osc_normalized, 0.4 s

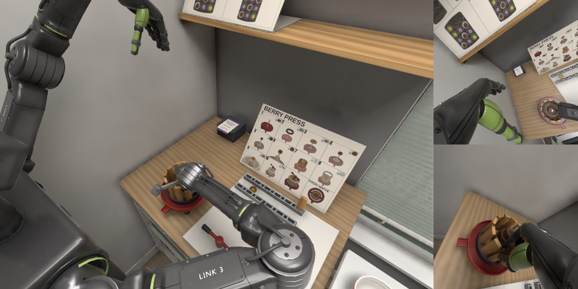R 406 -45 1003, 6 3 -100, 51 86 5, 2, tips 16 34 124, 16 56 126, 7 45 63, -10 43 56, -22 42 51. L 499 92 1439, -22 -3 -97, -97 -9 23, 96, tips 15 12 123, 21 -106 124, 4 -106 125, -13 -107 122, -28 -104 102. Base. Camera 107 -417 1651, 58 43 -69, 58 -81 -2

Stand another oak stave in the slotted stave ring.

[0.000, 0.000, 0.000, 0.000, 0.000, 0.000, 0.77, -0.008, -0.028, 0.001, -0.006, 0.054, -0.006, 0.000, -0.011, 0.038, 0.002, -0.014, 0.037, 0.000, -0.009, 0.027, 0.000, 0.000, 0.000, 0.000, 0.000, 0.000, -1.00, 0.000, 0.000, 0.000, 0.000, 0.000, 0.000, 0.000, 0.000, 0.000, 0.000, 0.000, 0.000, 0.000, 0.000, 0.000, 0.000, 0.000, 0.000]
